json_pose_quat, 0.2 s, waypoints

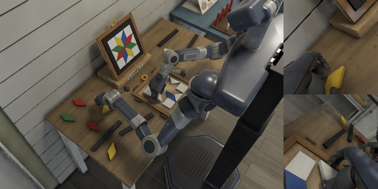R 371 79 48, 0 0 -100, 0 100 0, 33, tips 16 22 124, 23 70 125, 6 70 125, -10 42 57, -22 41 52. L 564 299 24, 0 0 -100, -98 22 0, 28, tips 16 -17 107, 16 -77 108, 6 -44 74, -10 -40 66, -21 -39 59. Base. Camera -108 822 1243, 37 -46 -80, -78 -62 0
{"right": {"position": [0.371, 0.079, 0.048], "rotation": [0.001, -0.002, 1.000, -0.001], "gripper": 0.033, "thumb": [0.016, 0.022, 0.124], "index": [0.023, 0.070, 0.125], "middle": [0.006, 0.070, 0.125], "ring": [-0.010, 0.042, 0.057], "little": [-0.022, 0.041, 0.052]}, "left": {"position": [0.564, 0.299, 0.024], "rotation": [0.000, 0.625, -0.781, 0.000], "gripper": 0.028, "thumb": [0.016, -0.017, 0.107], "index": [0.016, -0.077, 0.108], "middle": [0.006, -0.044, 0.074], "ring": [-0.010, -0.040, 0.066], "little": [-0.021, -0.039, 0.059]}, "base": [0.000, 0.000, 0.000]}

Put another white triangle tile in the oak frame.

{"right": {"position": [0.371, 0.079, 0.047], "rotation": [0.000, -0.007, 1.000, -0.001], "gripper": 0.018, "thumb": [0.017, 0.030, 0.123], "index": [0.023, 0.066, 0.124], "middle": [0.006, 0.068, 0.124], "ring": [-0.010, 0.043, 0.057], "little": [-0.021, 0.041, 0.052]}, "left": {"position": [0.565, 0.299, 0.023], "gripper": 0.029, "ring": [-0.010, -0.040, 0.065]}}
